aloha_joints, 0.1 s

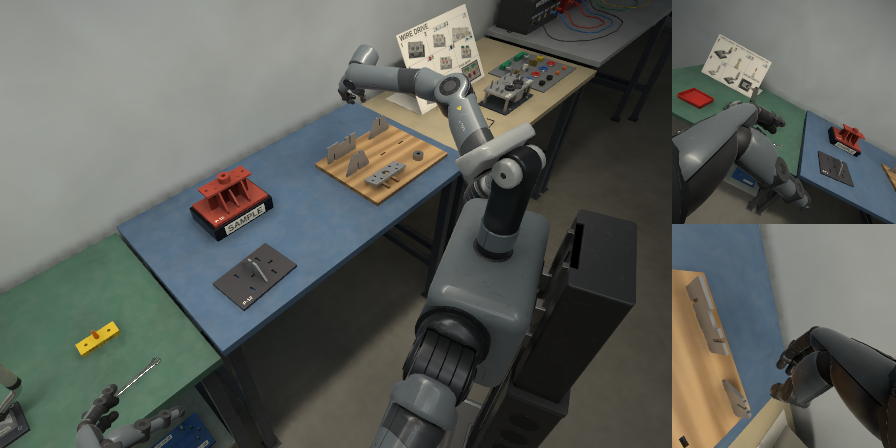R joints 102 80 -121 57 97 -48 -13, 629 -687 183, -18 -53 -83, 98 -2 -20, 24, tips 17 27 124, 25 67 125, 6 67 125, -13 40 66. L joints 7 64 44 76 -76 95 -158, 459 483 307, 12 -85 -50, -98 -19 9, 96, tips 17 13 122, 29 -106 123, 6 -107 125, -18 -107 121. Torso joints 615. Base. Camera 49 585 954, 34 -62 -70, -90 -44 -4
[0.118, 1.116, 0.766, 1.332, -1.328, 1.661, -2.752, 1.00, 0.017, 0.013, 0.122, 0.029, -0.106, 0.123, 0.006, -0.107, 0.125, -0.018, -0.107, 0.121, 1.779, 1.388, -2.115, 0.995, 1.701, -0.845, -0.232, 0.25, 0.017, 0.027, 0.124, 0.025, 0.067, 0.125, 0.006, 0.067, 0.125, -0.013, 0.040, 0.066, 0.615, 0.000, 0.000, 0.000]

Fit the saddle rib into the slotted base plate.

[0.119, 1.117, 0.765, 1.332, -1.328, 1.661, -2.751, 1.00, 0.017, 0.013, 0.122, 0.029, -0.106, 0.124, 0.006, -0.107, 0.125, -0.018, -0.107, 0.121, 1.719, 1.478, -2.124, 1.006, 1.576, -0.747, 0.030, 0.25, 0.017, 0.027, 0.124, 0.025, 0.067, 0.125, 0.006, 0.067, 0.125, -0.013, 0.040, 0.066, 0.615, 0.000, 0.000, 0.000]
